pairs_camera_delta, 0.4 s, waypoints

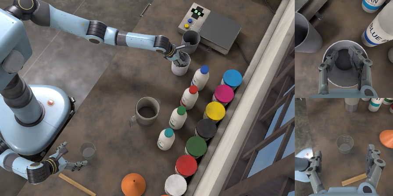R -318 247 1582, 49 -20 85, 70 67 -24, 104. L 193 -193 1887, 56 29 78, 6 92 -38, 37. Camera 1720, 7 -39 -92

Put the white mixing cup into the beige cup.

R: position x=+0 y=+0 z=+0 | L: position x=+2 y=-16 z=-49 rotation rx=+0.3 ry=+0.3 rz=+0.2 grip=+1
